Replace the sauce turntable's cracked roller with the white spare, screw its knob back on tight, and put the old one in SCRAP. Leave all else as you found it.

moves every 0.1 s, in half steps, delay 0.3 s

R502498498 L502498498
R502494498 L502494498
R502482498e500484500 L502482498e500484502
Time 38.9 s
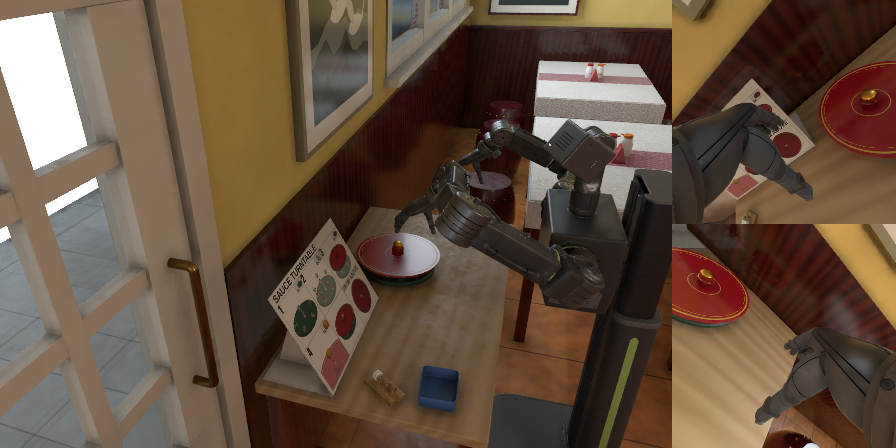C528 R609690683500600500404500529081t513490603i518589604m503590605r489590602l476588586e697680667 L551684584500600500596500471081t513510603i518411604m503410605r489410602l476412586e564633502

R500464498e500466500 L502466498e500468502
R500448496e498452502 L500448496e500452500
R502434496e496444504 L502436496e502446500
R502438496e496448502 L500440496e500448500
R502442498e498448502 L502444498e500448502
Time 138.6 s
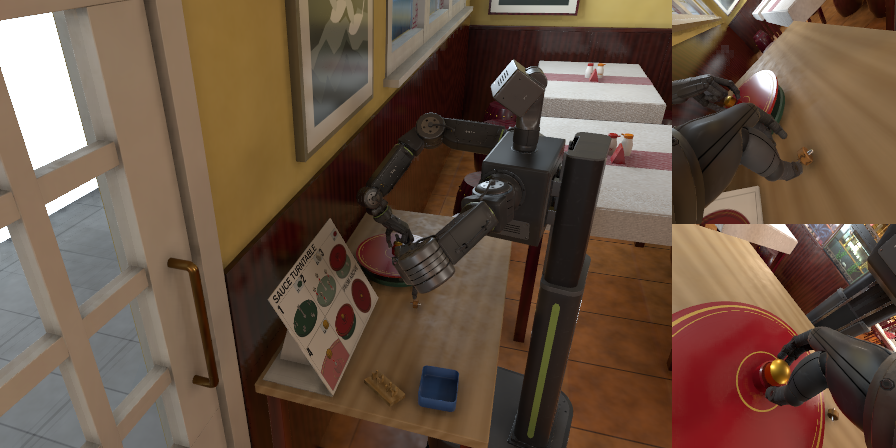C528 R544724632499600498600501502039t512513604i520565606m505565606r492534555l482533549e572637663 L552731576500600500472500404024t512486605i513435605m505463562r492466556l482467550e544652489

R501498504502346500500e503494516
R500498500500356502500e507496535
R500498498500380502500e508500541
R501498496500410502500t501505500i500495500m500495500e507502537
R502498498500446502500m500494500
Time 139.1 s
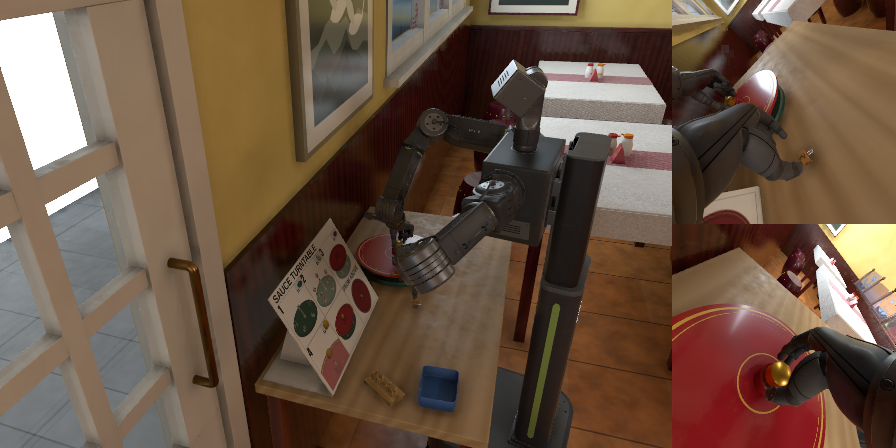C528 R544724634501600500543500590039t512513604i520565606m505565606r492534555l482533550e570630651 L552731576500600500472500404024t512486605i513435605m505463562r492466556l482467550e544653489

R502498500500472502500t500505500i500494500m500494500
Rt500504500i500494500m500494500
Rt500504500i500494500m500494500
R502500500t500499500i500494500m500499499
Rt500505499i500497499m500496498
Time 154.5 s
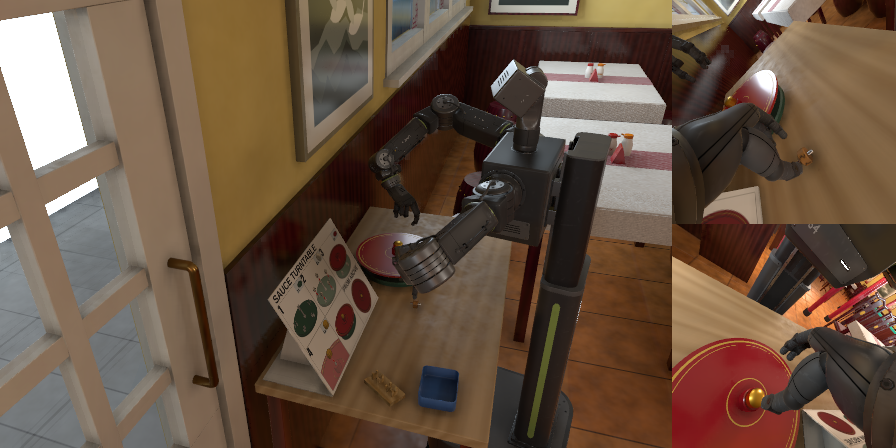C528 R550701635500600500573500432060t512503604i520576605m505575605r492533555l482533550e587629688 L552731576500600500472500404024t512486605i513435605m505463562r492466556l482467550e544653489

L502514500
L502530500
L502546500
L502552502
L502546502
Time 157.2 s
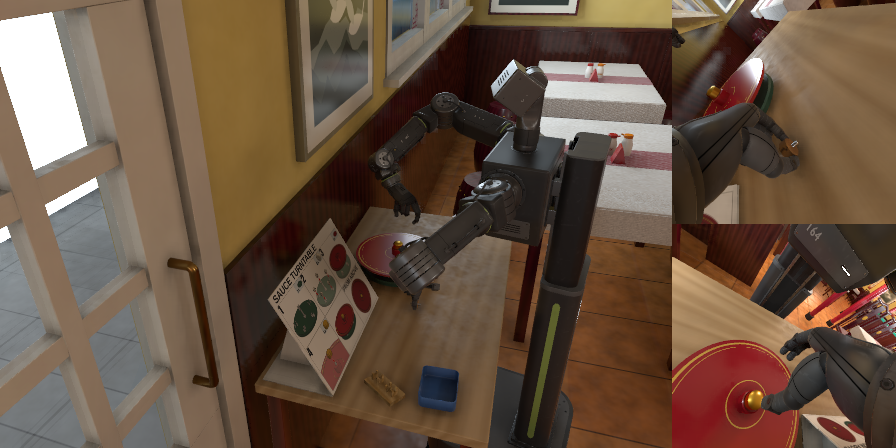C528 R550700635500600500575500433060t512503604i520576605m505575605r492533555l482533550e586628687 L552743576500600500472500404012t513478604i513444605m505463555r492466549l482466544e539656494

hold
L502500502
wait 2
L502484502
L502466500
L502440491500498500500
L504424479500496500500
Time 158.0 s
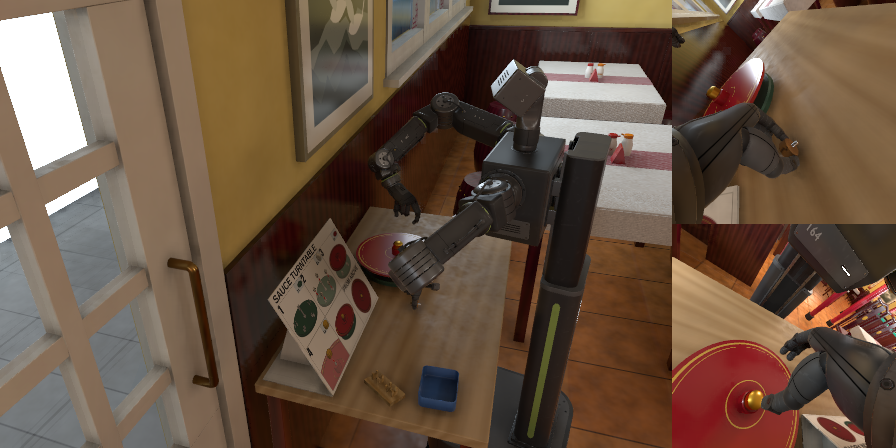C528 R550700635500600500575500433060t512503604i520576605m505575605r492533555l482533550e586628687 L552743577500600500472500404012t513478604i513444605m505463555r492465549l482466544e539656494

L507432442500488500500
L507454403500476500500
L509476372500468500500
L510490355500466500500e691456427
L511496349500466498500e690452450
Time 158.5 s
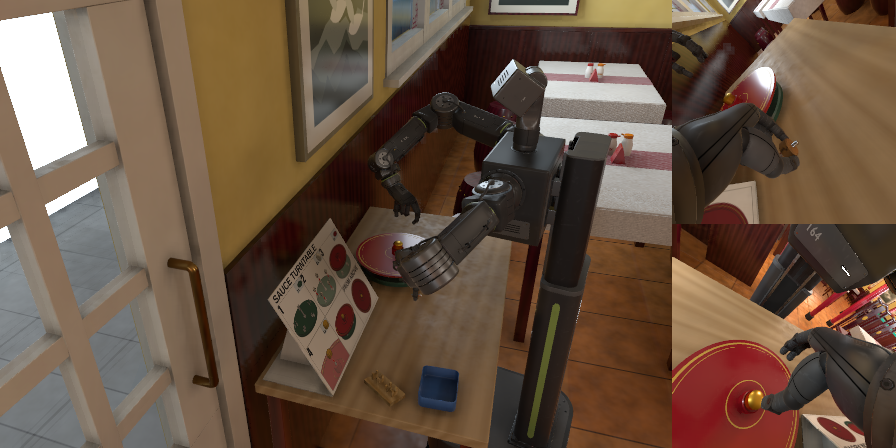C528 R550700635500600500575500433060t512503604i520576605m505575605r492533555l482533550e586628687 L552731573500600500475500403012t513478604i513444605m505463555r492465549l482466544e548652486

L508500347500464498500e678458475
L508500345498464500500e670470495
L508500345498464500500
L508500345500464500500e627480515
L510500345500464500500e585466518
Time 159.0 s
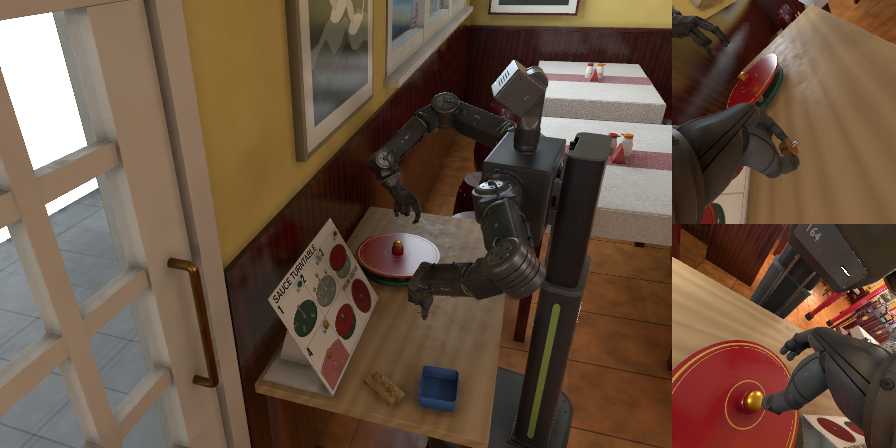C528 R550700635500600500575500433060t512503604i520576605m505575605r492533555l482533550e586628687 L553728543500600501499501400012t513478604i513444605m505463555r492465549l482466544e587643471

L508500345498464500500e552460516
L508502347498464500500e542474514
L506516366498468500500
L507534391498474500500
L505552432
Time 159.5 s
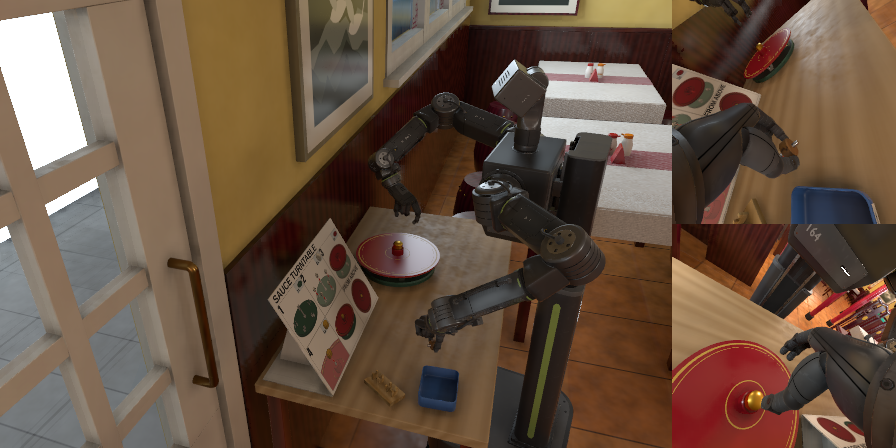C528 R550700635500600500575500433060t512503604i520576605m505575605r492533555l482533550e586628687 L555729511500600501525501403012t513478604i513444605m505463555r492465549l482466544e612637474

L505562464
L502554487
L502540498t501494499i501505499
Lt500498500i500502500
Lt500501500i500499500
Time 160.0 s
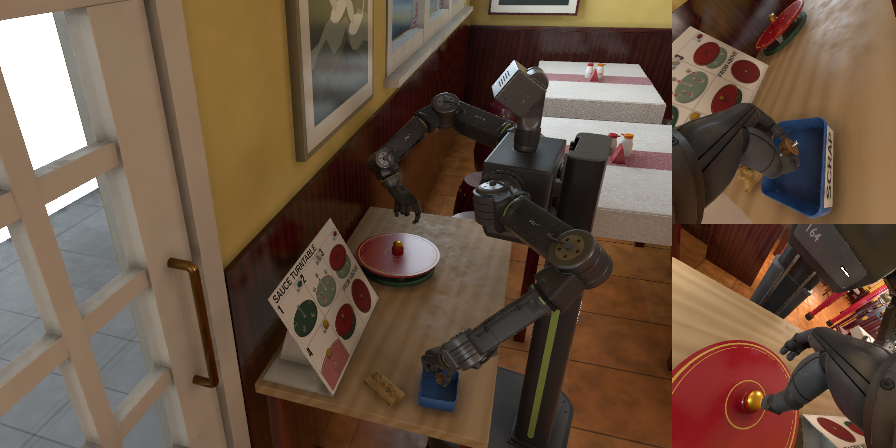C528 R550700635500600500575500433060t512503604i520576605m505575605r492533555l482533550e586628687 L556736490500600501540501409012t513478604i513444605m505463555r492465548l482466544e616642474

Lt500501500i500499500
L502500500t500502500i500498500
Lt500502500i500498500
Lt500505500i500495500m500500501r500500501l500500501
Lm500500504l500501503
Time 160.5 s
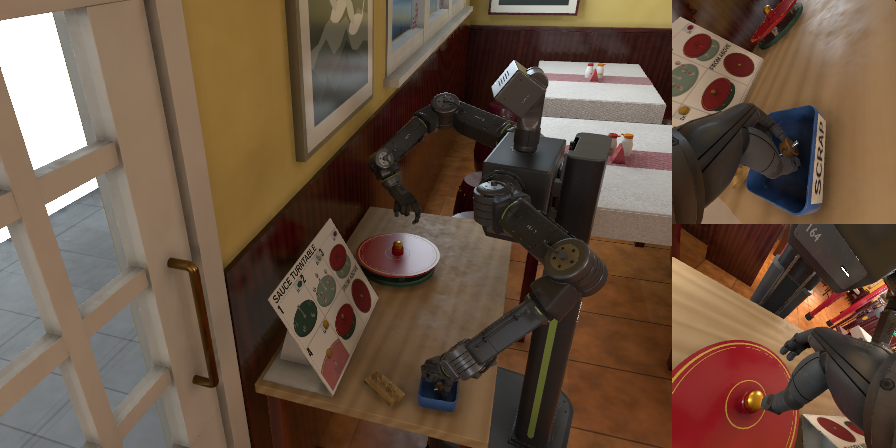C528 R550700635500600500575500433060t512503604i520576605m505575605r492533555l482533550e586628687 L556741490500600500540500409014t513479604i513442605m505463555r492465548l482466544e614646474

L502498502m500500505r500501505
Lt500502500m500500505l500500503
Lm500500504l500500502
hold
Lm500500502r500500502l500500501
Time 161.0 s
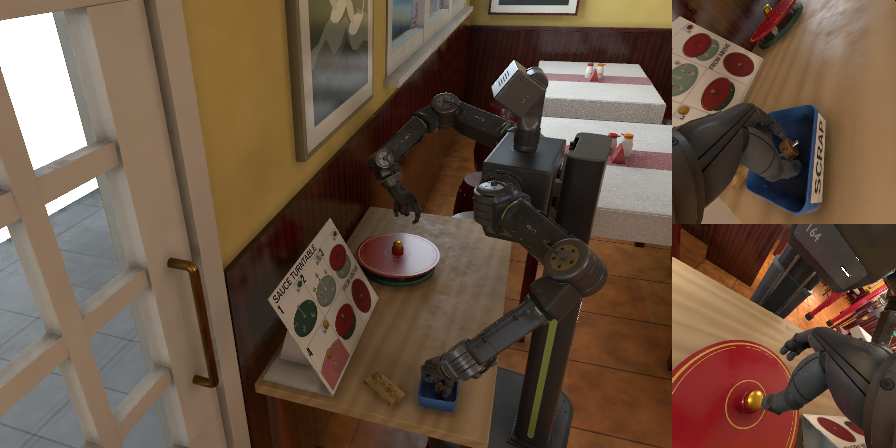C528 R550700635500600500575500433060t512503604i520576605m505575605r492533555l482533550e586628687 L556742490500600500540500409021t513484604i513437606m505463558r492466550l482467547e614646474

Ll500500501
Ll501501502
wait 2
L502486500
L502470500
L502446502
L504426501t500503500i500497500
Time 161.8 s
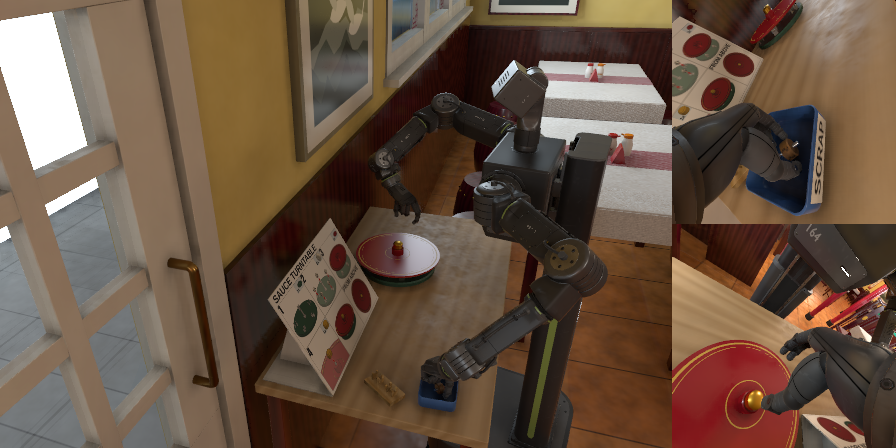C528 R550700635500600500575500433060t512503604i520576605m505575605r492533555l482533550e586628687 L556741490500600500540500409022t513485604i513437606m505463562r492466555l483468550e614646474

L502404502t500504500i500496500
L502390502e528432519
L502390502e518420521
L504400501e492398522
L502422502e476400521
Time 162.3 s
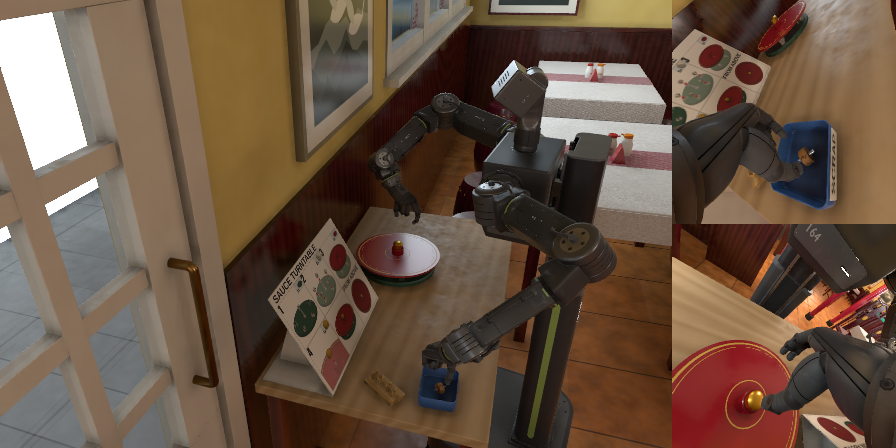C528 R550700635500600500575500433060t512503604i520576605m505575605r492533555l482533550e586628687 L556728490500600500540500409026t512487604i513434606m505463562r492466555l483468550e618638475

L502446500e467416519
L500470500e476450511
hold
hold
hold
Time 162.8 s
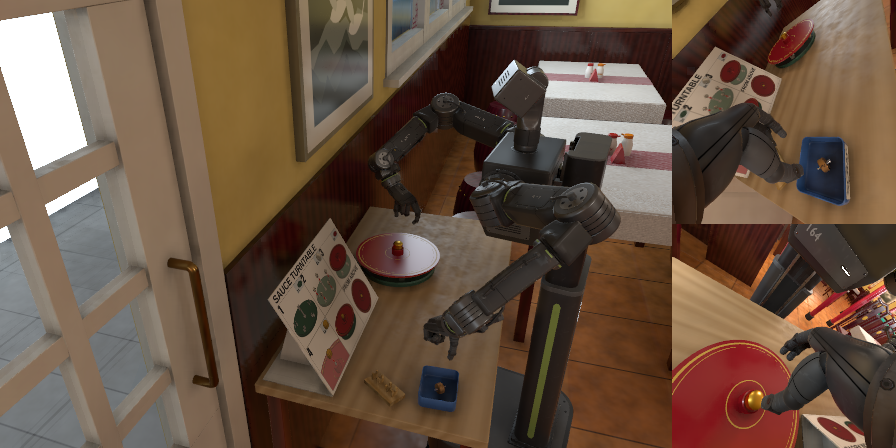C528 R550700635500600500575500433060t512503604i520576605m505575605r492533555l482533550e586628687 L556710490500600500540500409028t512488604i513433605m505463562r492466555l483468550e617619480

hold
hold
hold
hold
hold
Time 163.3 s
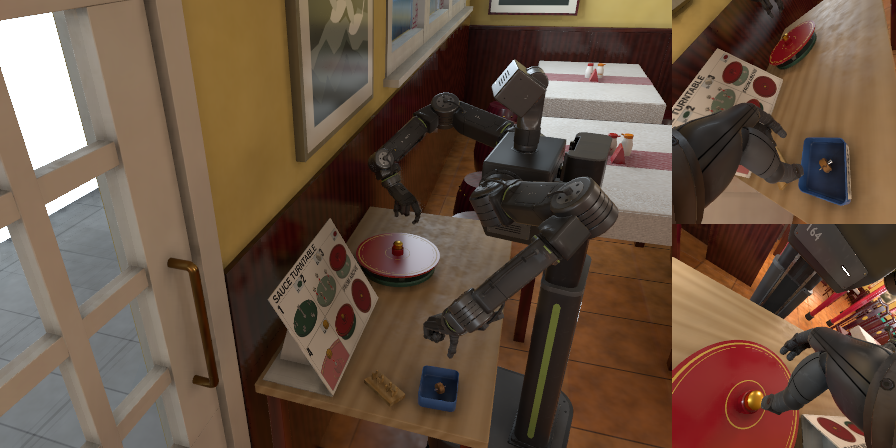C528 R550700635500600500575500433060t512503604i520576605m505575605r492533555l482533550e586628687 L556709490500600500540500409028t512488604i513433605m505463562r492466555l483468550e616616480

hold
hold
hold
hold
hold
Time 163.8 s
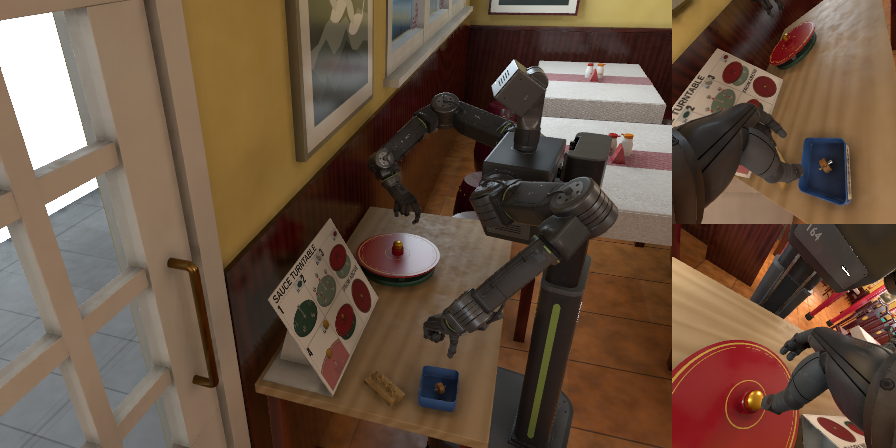C528 R550700635500600500575500433060t512503604i520576605m505575605r492533555l482533550e586628687 L556709490500600500540500409028t512488604i513433605m505463562r492466555l483468550e616616480

done
